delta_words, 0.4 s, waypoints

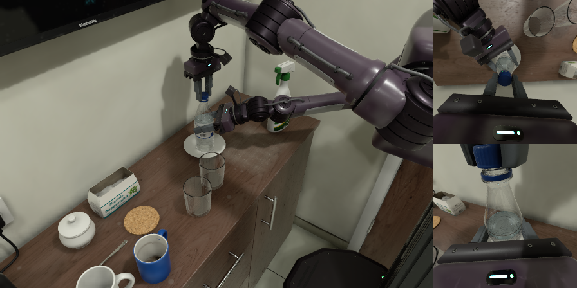R -58 651 909, -92 37 12, 13 0 99, 60. L -41 532 906, 0 100 0, -70 0 -72, 30. Camera 757, 0 63 78, 100 0 0

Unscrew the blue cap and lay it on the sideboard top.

R right 0 tipaway 0 close 10 L left 1 up 2 away 1 ccw 27 close 30
